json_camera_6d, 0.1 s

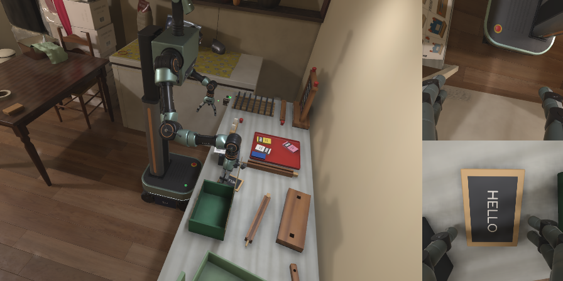R 83 189 1301, -8 76 65, -41 57 -71, 100, tips 0 -59 146, 12 57 147, -12 58 147. L -37 -231 2039, -19 79 58, -98 -17 -8, 126, tips 0 75 145, 12 -74 147, -12 -74 147. Base. Camera 1831, 8 -76 -65
{"right": {"position": [0.083, 0.189, 1.301], "rotation": [0.907, 0.325, -0.268, -0.414, 0.565, -0.714], "gripper": 0.100, "thumb": [0.000, -0.059, 0.146], "index": [0.012, 0.057, 0.147], "middle": [-0.012, 0.058, 0.147]}, "left": {"position": [-0.037, -0.231, 2.039], "rotation": [-0.031, 0.583, -0.812, -0.982, -0.170, -0.084], "gripper": 0.126, "thumb": [0.000, 0.075, 0.145], "index": [0.012, -0.074, 0.147], "middle": [-0.012, -0.074, 0.147]}, "base": [0.000, 0.000, 0.000]}

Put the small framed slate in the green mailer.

{"right": {"position": [0.091, 0.198, 1.304], "rotation": [0.907, 0.323, -0.270, -0.413, 0.564, -0.715], "gripper": 0.100, "thumb": [0.000, -0.060, 0.145], "index": [0.012, 0.058, 0.147], "middle": [-0.012, 0.058, 0.147]}, "left": {"position": [-0.037, -0.231, 2.039], "rotation": [-0.031, 0.583, -0.812, -0.982, -0.170, -0.084], "gripper": 0.126, "thumb": [0.000, 0.075, 0.145], "index": [0.012, -0.074, 0.147], "middle": [-0.012, -0.074, 0.147]}, "base": [0.000, 0.000, 0.000]}
